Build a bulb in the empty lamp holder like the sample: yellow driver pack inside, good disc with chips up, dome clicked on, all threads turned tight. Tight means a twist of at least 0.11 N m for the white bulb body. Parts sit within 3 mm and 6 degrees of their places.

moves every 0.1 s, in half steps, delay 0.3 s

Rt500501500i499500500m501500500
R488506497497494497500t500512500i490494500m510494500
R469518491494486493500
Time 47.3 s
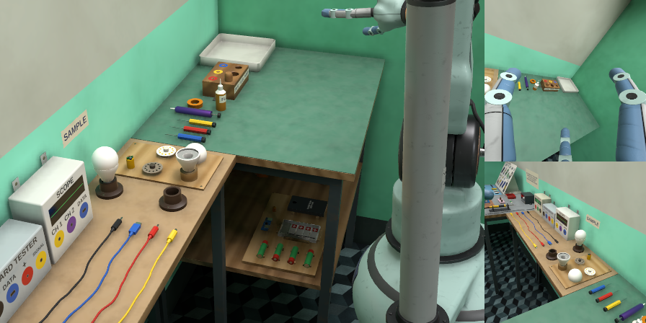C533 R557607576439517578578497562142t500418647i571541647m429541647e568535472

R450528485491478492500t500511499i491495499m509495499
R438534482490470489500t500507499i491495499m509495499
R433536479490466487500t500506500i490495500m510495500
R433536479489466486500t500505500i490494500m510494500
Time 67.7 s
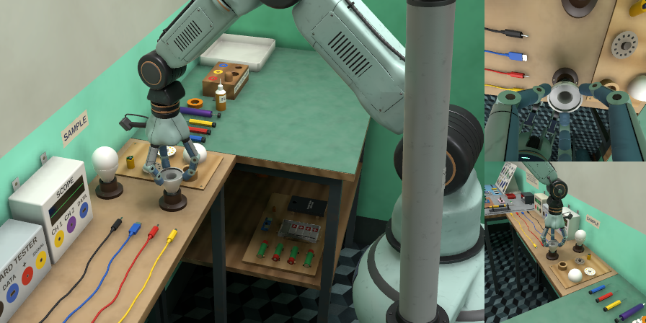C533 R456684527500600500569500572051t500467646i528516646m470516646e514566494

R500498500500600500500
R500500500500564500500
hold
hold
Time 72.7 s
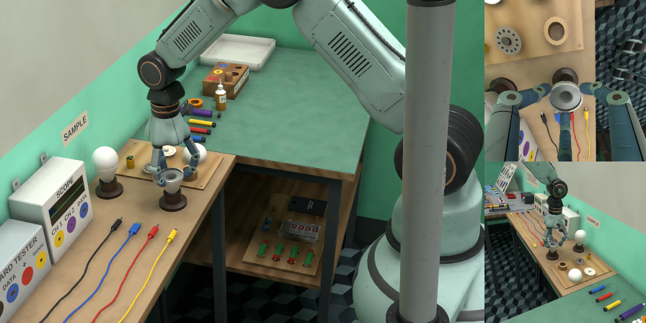C533 R456684527500600500553500415052t500467647i530517647m470517647e514566494

R498500499500602500500i482491493
R498500499500600500500
R497500501500600500500
R497500501500602500500
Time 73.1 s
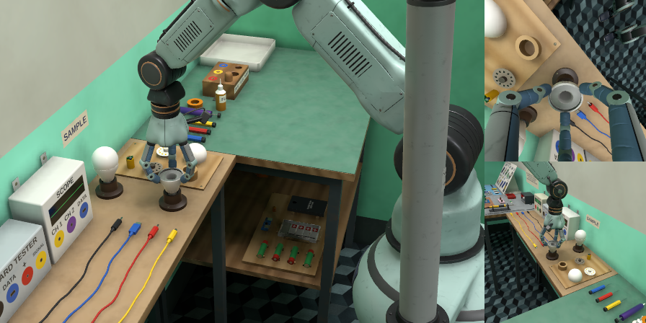C533 R456684527500600500491500400051t500467646i530516647m471517647e514566494

R498500499500602500500
R498500499500602500500
R497500501500602500500
R497500501500602500500
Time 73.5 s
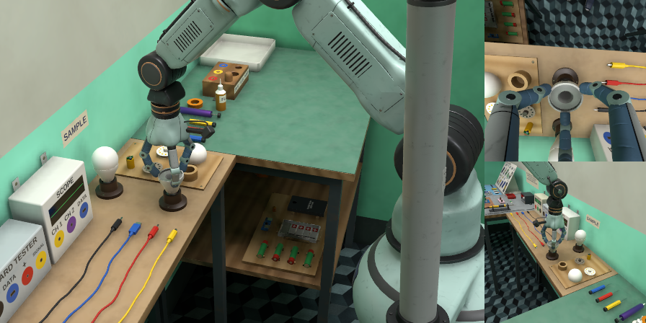C533 R456685527500600500425500434051t500467646i530516647m471517646e514566494

R497500501500600500500
R499500502500594500500
R499500502500584500500
R498498499500574500500t500513496i481493493m515490494
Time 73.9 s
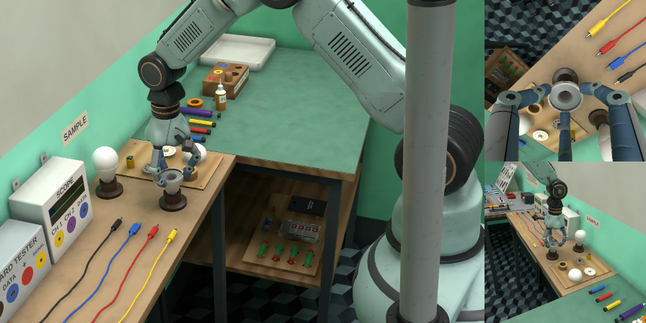C533 R456685527500600500400500504051t500467646i530516647m471517646e514566494

R498498499500570500500
R497500501500564500500i479496493m512486494
R499500502500556500500i480498494m510482494
R501500503500550500500i480501495m508478494
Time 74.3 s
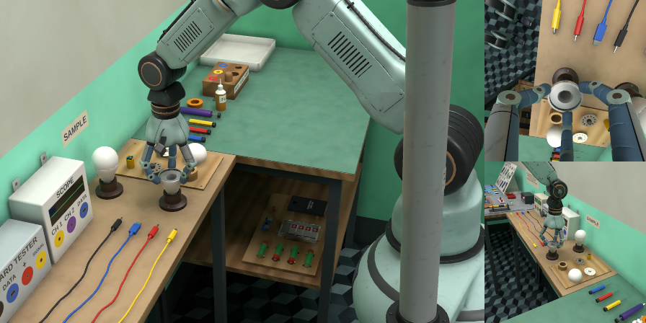C533 R456685527500600500420500560051t500467646i530513646m474521646e514566494

R502500501500542500500t500515495i479503495m507476494
R504500500500526500500t500515495i483501495m506474494
hold
hold
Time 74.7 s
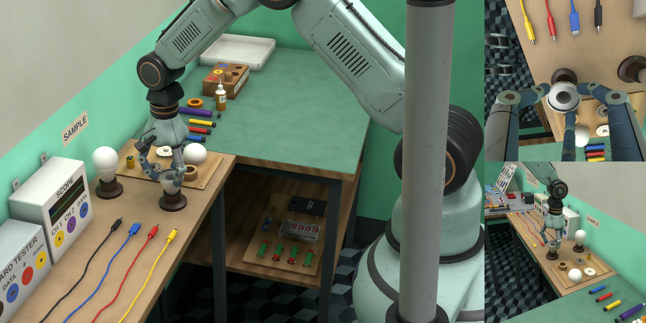C533 R455685527500600500449500586050t500465647i528514646m475522646e513566494

Rt500511497i487496496m510488496
Rt500504499i495499499m503495499
Rt500499500i501501500m499501500
R500500500t500497500i502502500m497501500
Rt500495500i503503500m495502500
Rt500493500i505505500m493501500
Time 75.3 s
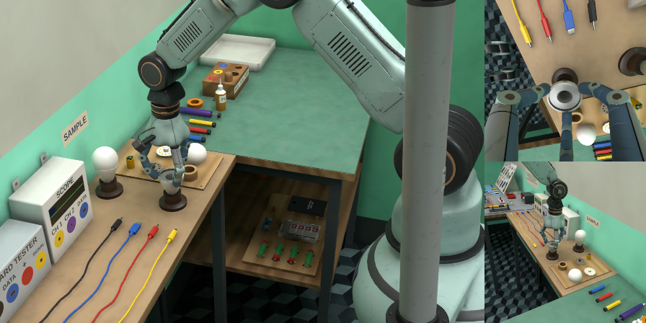C533 R456685527500600500455500589052t500465647i530514646m473520647e514566494

Rt500496500m494500500
Ri503503500
hold
Ri500501500
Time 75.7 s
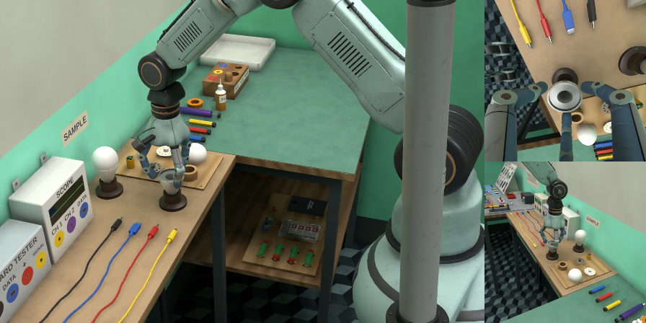C533 R456685527500600500456500590063t500459647i534518646m467522647e514566494

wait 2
R500472500502496501500t500512500i490494500m510494500
R496448505502488501500
R476454529502480501500t500512500i490494500m510494500
R453476558501472503500t500502500i498499500m502498500
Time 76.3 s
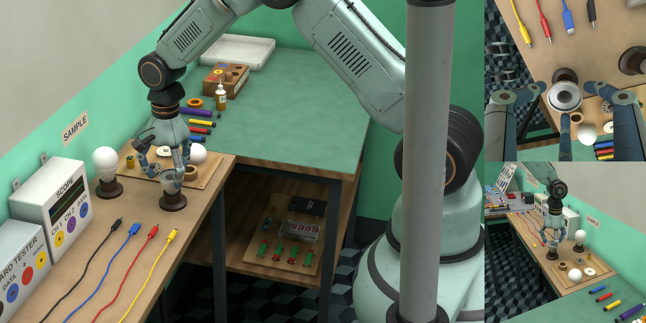C533 R456684527500600500455500590066t500459647i535520646m465521647e514566494

R439492576501468503500t500506498i493496498m507496497
R434498582503466503500t500502500i498499500m502499500
R433502580505468504500t500507498i492496497m508496497
R432504580505468504500t500501501i499499501m501499501
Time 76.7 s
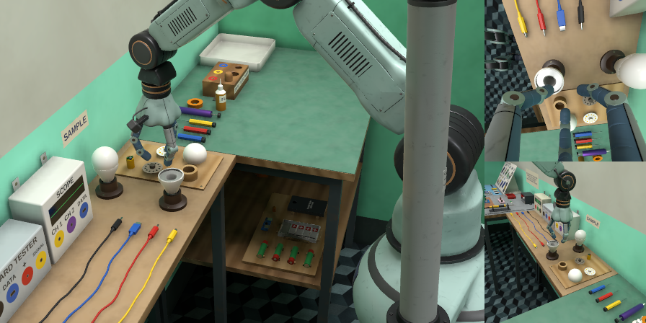C533 R449676535498600501441498581043t500471647i526515646m474515647e514566495

R435514579505466502500t500503499i496498499m504498499
R440526572505468502500t500499501i501501502m499501502
R460542548505476504500t500503499i496498499m504498499
R478550525503482503500t500499501i501501501m499500501
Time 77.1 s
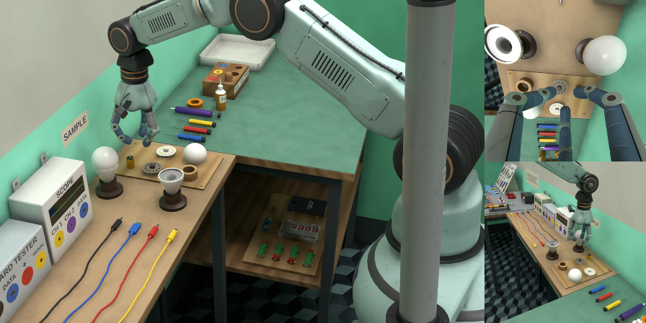C533 R434676553496600502423495563032t500476646i521512645m479512645e506583504

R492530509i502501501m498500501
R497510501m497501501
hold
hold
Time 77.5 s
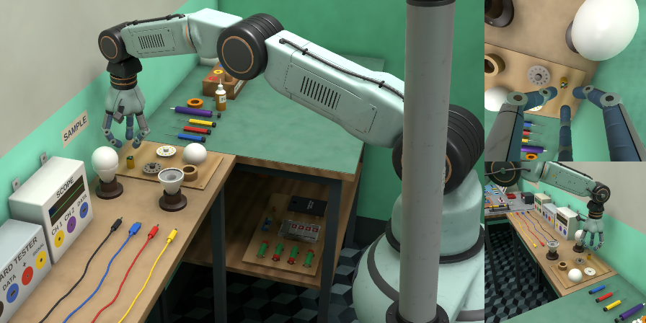C533 R427685562495600503413494549030t500476646i519511646m481511646e500604511

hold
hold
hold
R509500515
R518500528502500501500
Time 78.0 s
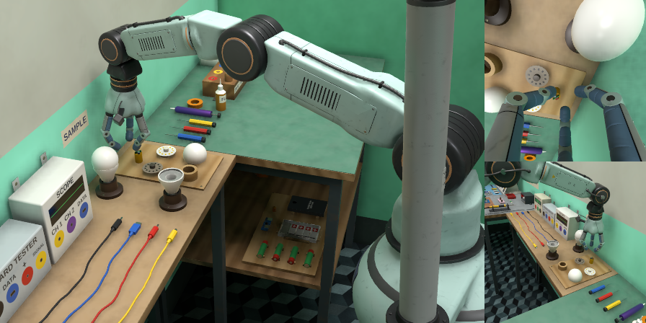C533 R426685562494600504413493549034t500475646i522513647m478512647e500605511

R521500531
R518500528
R510500517
R504500506
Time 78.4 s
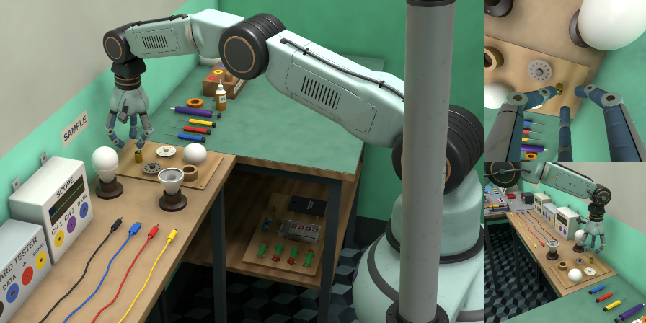C533 R429685565494600505413492549034t500475646i522513647m478512647e501605512

hold
R500500500
hold
hold
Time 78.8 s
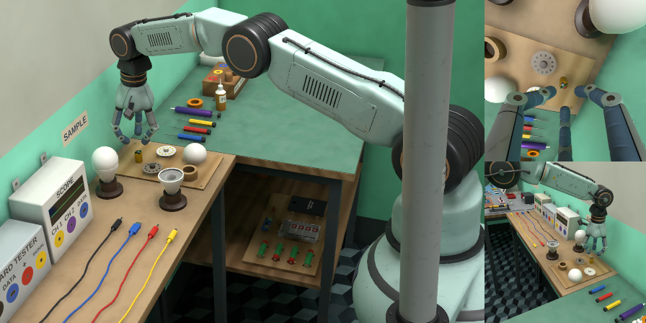C533 R431685568494600505413492549034t500475646i522513647m478512647e502605514

hold
R500524500
R500546500
R500548500
R500534500
R500520500
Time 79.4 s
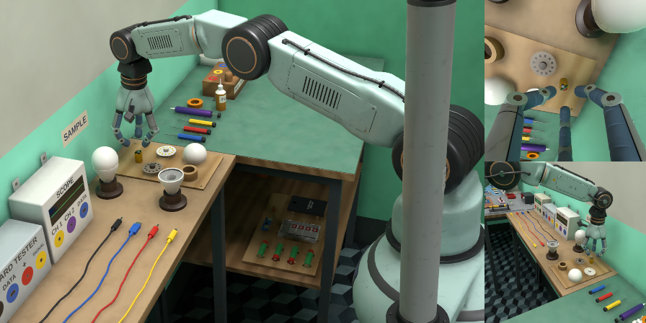C533 R431689568494600505413492549034t500475646i522513647m478512647e502606514

hold
R500500500
hold
Rt500505500i495497500m504498500
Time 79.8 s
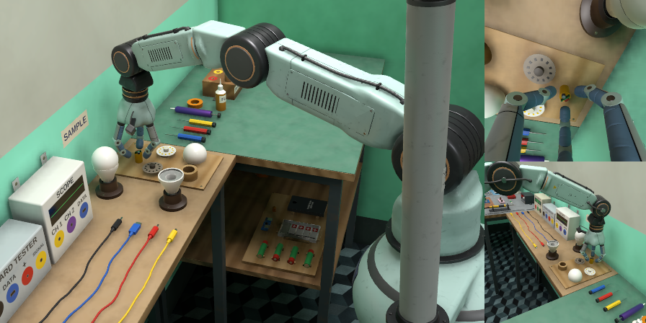C533 R431695568494600505413492549034t500475646i522513647m478512647e502610514

hold
Rt500505500m504498500
Rt500505500i495497500m504498500
Rt500505500i495497500m504498500
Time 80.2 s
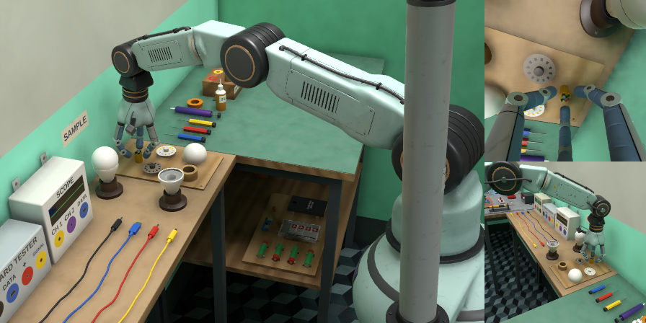C533 R431695568494600505413492549030t500478647i520512647m480512647e502610514

Rt500505500i495497500m504498500
Rt500505500i495497500m504498500
Rt500499500i499499499m504497500
Rt500499500m504497500
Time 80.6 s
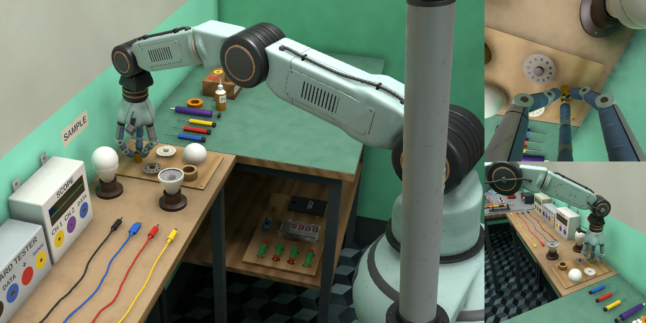C533 R431695568494600505413492549019t500484647i514509647m484509647e502610514

Rt500504499i495497498m503499499
Rt500508497i491495496m505498497
hold
R500496500m505497497
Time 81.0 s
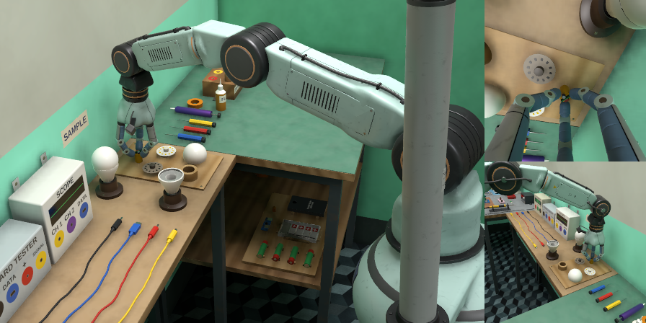C533 R431695568494600505413492549016t500483647i514508647m487507647e502610514

R500476500
R501452498i493494497
R506434492
R510426482
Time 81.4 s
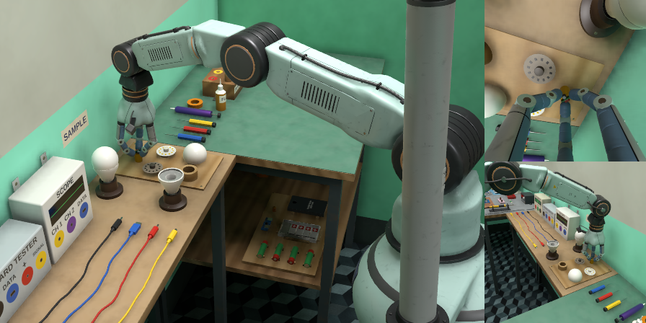C533 R431694568494600505413492549014t500486647i512508647m487508647e502610514

R520430463
R533444445
R543466427
R548486420i492494496m506496497
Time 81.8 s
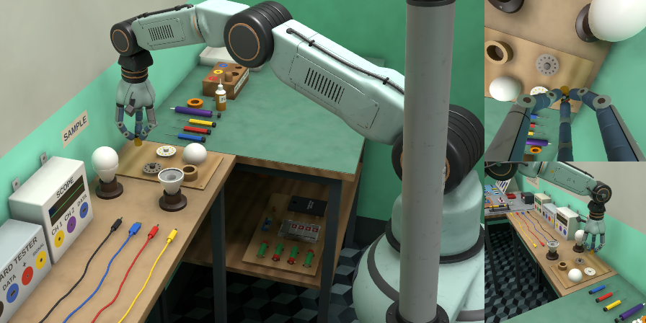C533 R432680566493600505413492549014t500486647i512508648m487507647e503599512

R549496417t500507497i491493495m507496496
R550498415m508496496
R552500416
R551500418m507496496
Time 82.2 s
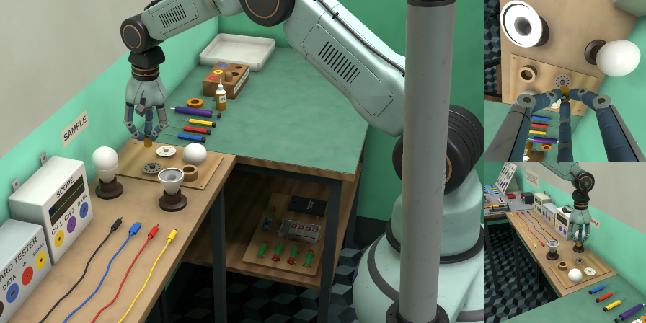C533 R442674550493600505413491549013t500486647i512508648m487507647e510576503

R541500431i492494495m506497497
R530500447i491493495m506496497
R517502470i492494495m506497497
Rt500506498i493494496m504498498
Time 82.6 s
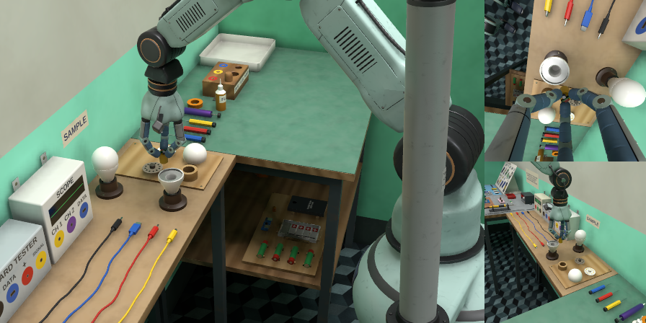C533 R453674532493600505413491549013t500486647i512508648m488507646e517562494

hold
hold
Rt500506497
hold
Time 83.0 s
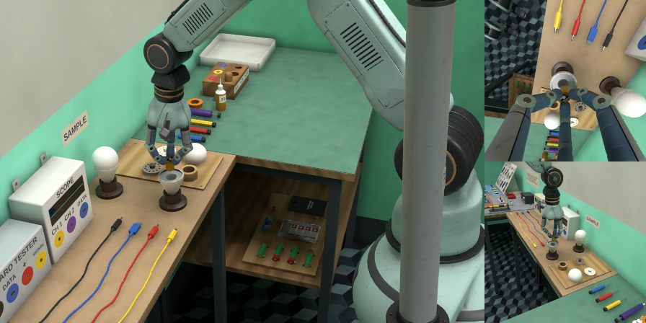C533 R456674527493600505413492549013t500486647i512507647m487507646e520558490

hold
R502514501
R503528499
R501532498
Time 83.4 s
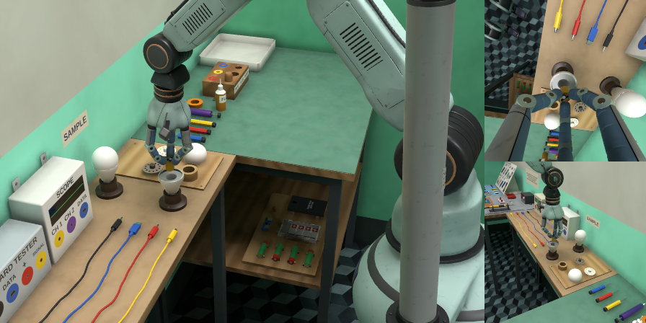C533 R456674527494600505413492549013t500486647i512507647m487507646e520558490

R501528498m505497497
R500524500
R500520500t500507497
hold
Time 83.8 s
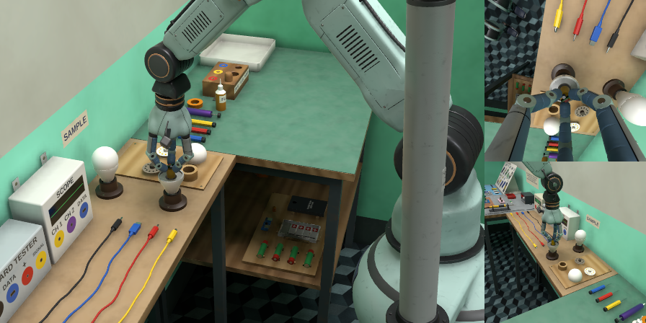C533 R456679527494600505413492549013t500486647i512507647m487507646e518560491

Ri492494496
R500500500m506497498
Ri492493495m506497497
Rt500506498i494495497m505497498
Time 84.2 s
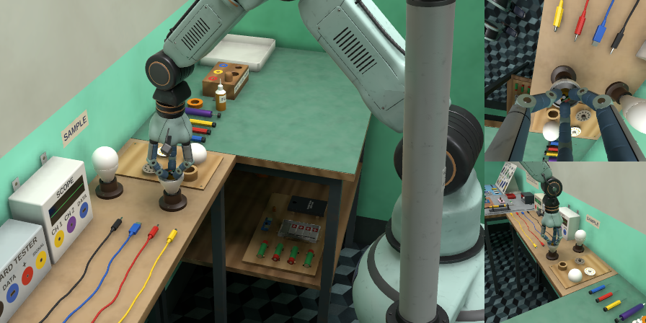C533 R456683526494600505413492549013t500486647i512507647m487507646e517562492

Rt500502499i498498499m501499499
Rt500499500i501501500m499501500
Rt500497500i503502500m497502500
Rt500495500i504502500m496502500
hold
Ri503501499m499501500
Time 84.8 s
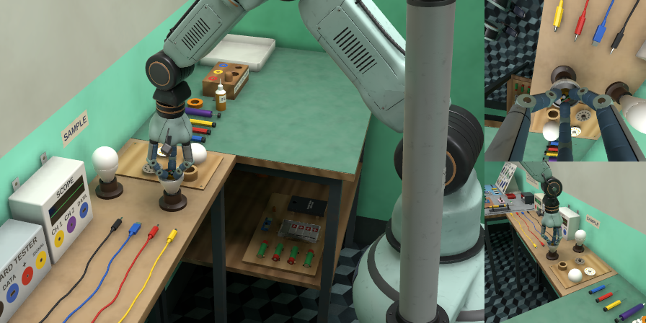C533 R456683526494600505413492549015t500485647i513508648m487507646e517562492

Rt500499499i501501499
hold
hold
hold
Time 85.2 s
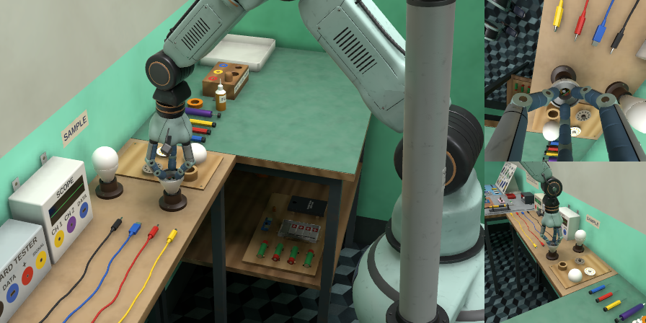C533 R456683526494600505413492549023t500481647i517510647m483509646e517562492

hold
R500478504t500502500i497498499m502499499
R499458513t500505498i493495497m506496497
R492464542499500497500t500501500i498498499m502499500
R487484575497500497500i502501501m498501501
R483496595497500497500
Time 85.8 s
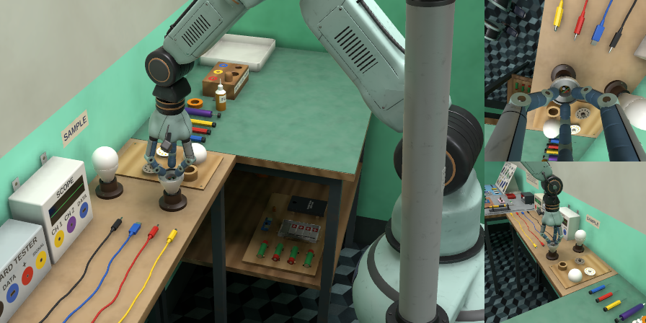C533 R456679527494600505413492549021t500481646i516510646m484509646e517561492

R482500597497500497500
R482500597
R483500593499500497500
R483502595499500497500
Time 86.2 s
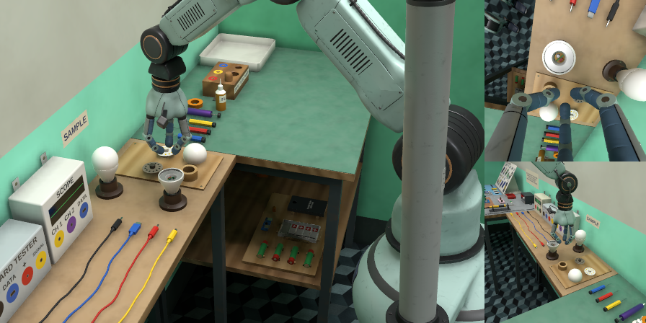C533 R453676543496600503413495549021t500482646i516509646m484509646e516565498

R483508595499500497500
R484526587
R486546572501500498500
R491556546
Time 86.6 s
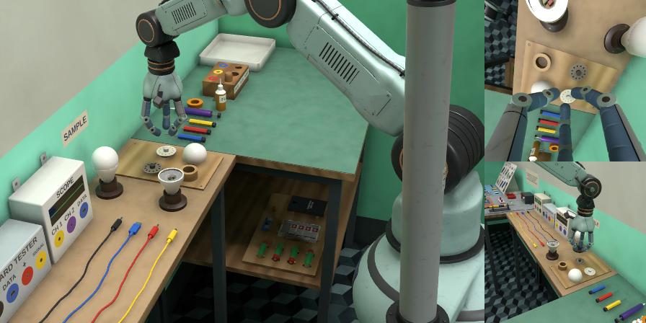C533 R449676564498600501413498549022t500482646i517510647m484509646e512579509

R495552522500500500500
R498528505
R499510502
hold
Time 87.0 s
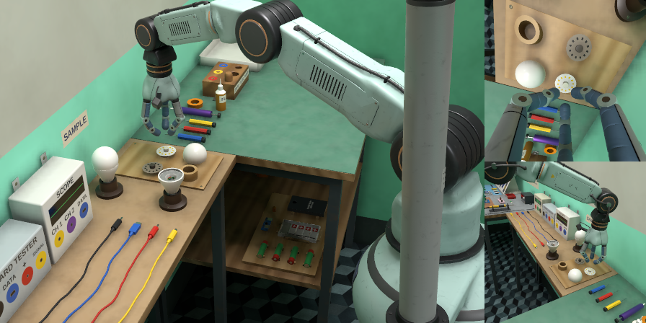C533 R447686577500600500413500549022t500482646i517510647m484509646e509600519

R500500500
hold
hold
hold
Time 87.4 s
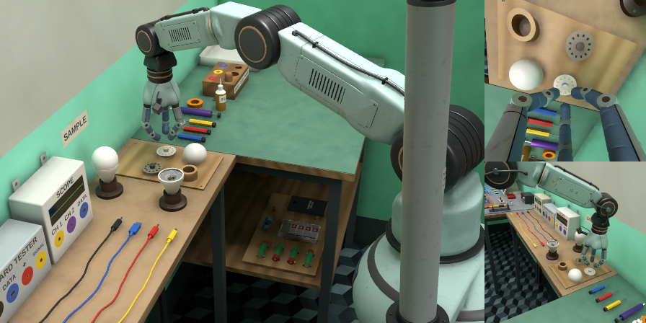C533 R447689577500600500413500549022t500482646i517510647m484509646e508603520

R500522500
R502544501
R502548501
R499534502
R500518500
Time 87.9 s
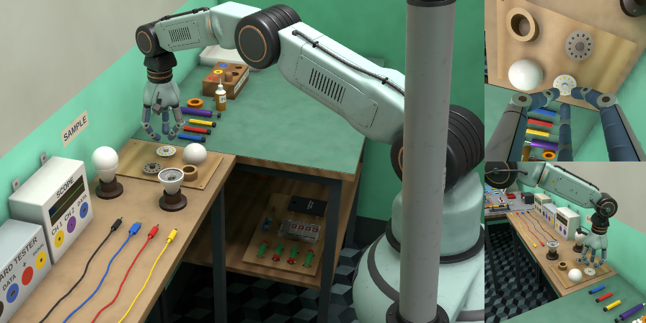C533 R447690577500600500413500549022t500482646i517510647m484509646e508604520

R500506500
hold
hold
Rt500504500i496497500m504498500
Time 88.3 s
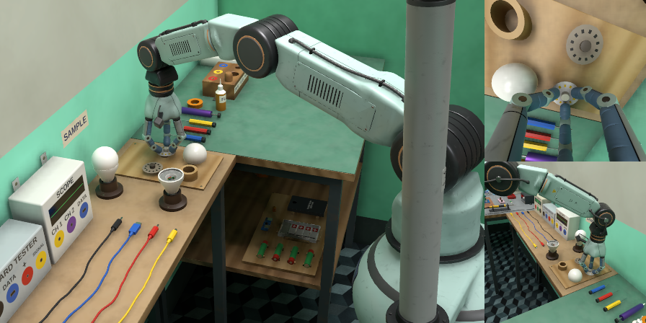C533 R447698577500600500413500549022t500482646i517510647m484509646e507608521

hold
Rt500504500i496497500
Rt500504500i495498500m504498500
Rt500504500i496498500m504498500
Rt500499500i495498500m504498500
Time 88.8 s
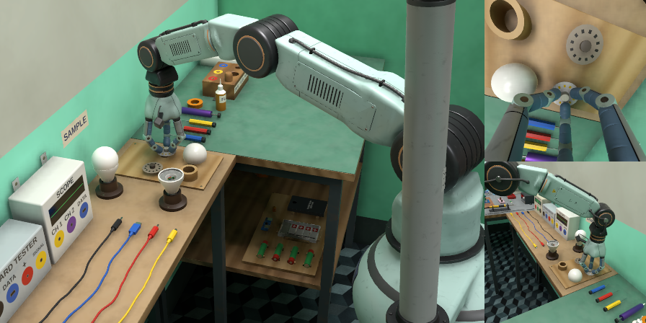C533 R447698577500600500413500549016t500484646i514508647m486508646e507608521

Rt500502499i497498498m503498498
Rt500505497i493496496m506496496
Rt500509496i491495494m509495494
hold
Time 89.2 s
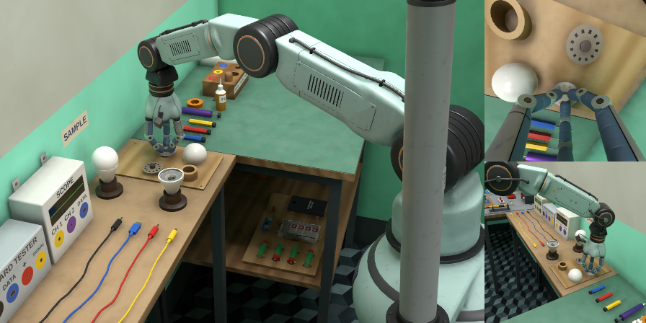C533 R447698577500600500413500549011t500486647i511506647m488507647e507608521

R500496500t500507497
R500486500
R501466498
R500442496
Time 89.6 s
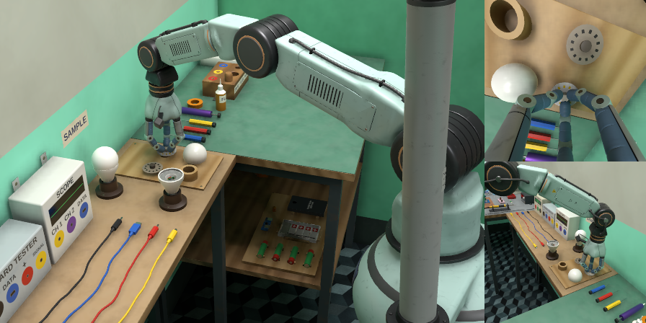C533 R447698577500600500413500549009t500487646i510506646m489506646e507608521

R503428479
R508426458
R513442431
R516468409
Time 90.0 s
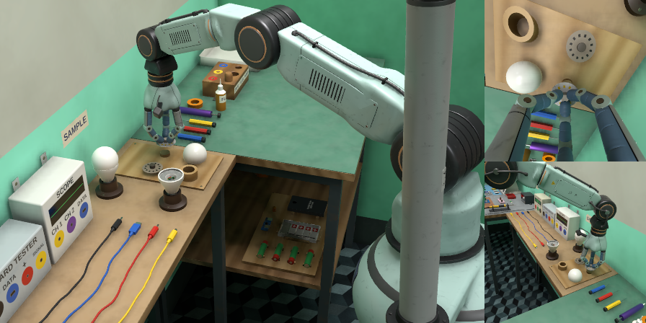C533 R447689577500600500413500549009t500487646i510506646m489506646e508603520

R517486396
R518496390
R519500392
R519500392
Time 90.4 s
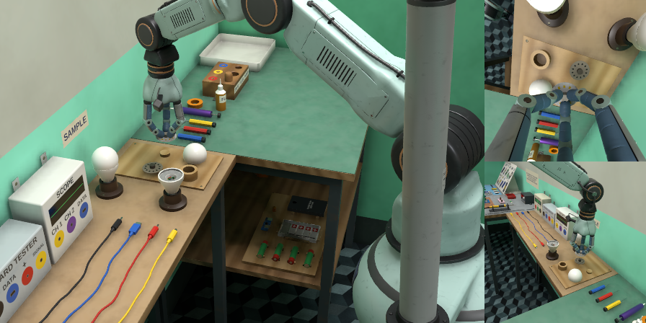C533 R450679560499600501413499549009t500487646i510506646m489506646e511583511

R517500401
R514500417
R510500443
R505500474
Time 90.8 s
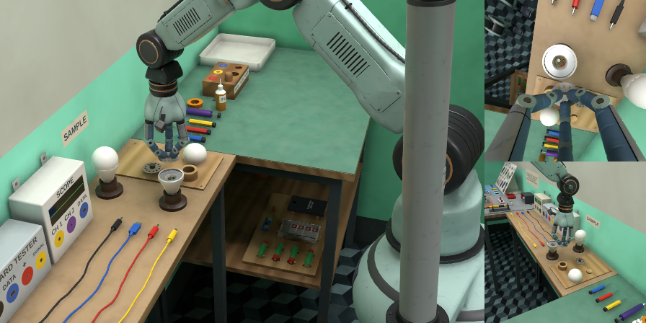C533 R454678537499600501413499549009t500487646i510506646m489506646e514568499

hold
hold
hold
hold
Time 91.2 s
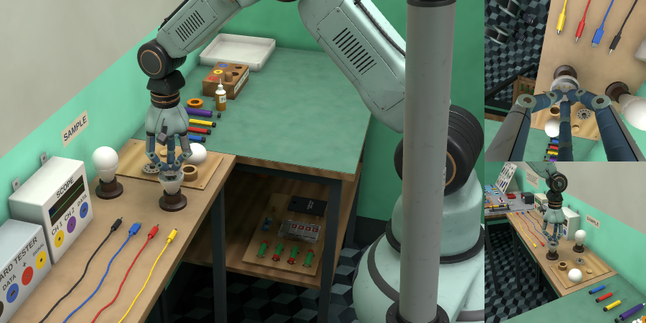C533 R456678527500600500413499549009t500487646i510506646m489506646e516562493

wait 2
R498512499
R498524499
R498524499
R500518500
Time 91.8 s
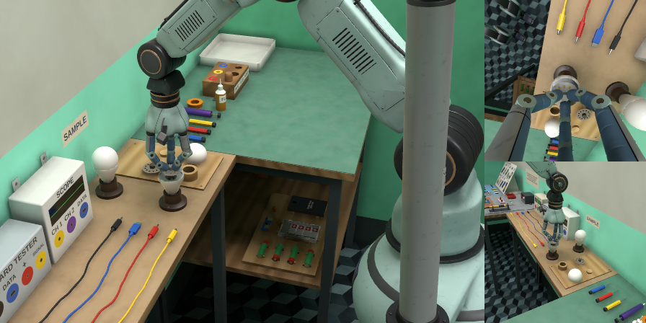C533 R456678527500600500413500549009t500487646i510506646m489506646e516563493

hold
R500504500
hold
hold
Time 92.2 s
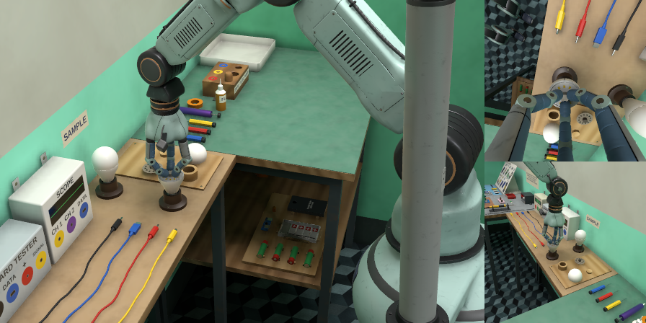C533 R456683527500600500413500549009t500487646i510506646m489506646e514565494

Rt500503499i496497498m504497498
Rt500500499i499500500m501500500
Rt500498500i502501500m498501500
Rt500496500i503502500m497502500
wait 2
Ri502501500m498501500
hold
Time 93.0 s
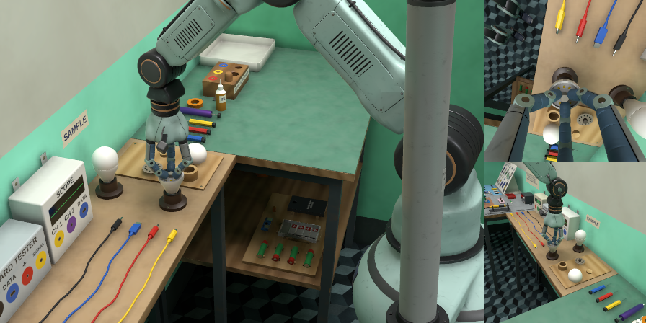C533 R456683527500600500413500549013t500485646i512506646m487507646e514565494

Ri502501500
hold
Rt500498500i500500501
Rt500498501
Rt500498501
R501488503t500487501i513508501m489506501
R502464505t500471500i528516499m478513501
R506456527t500474500i525515500m478513501
R513470565t500485500i515509500
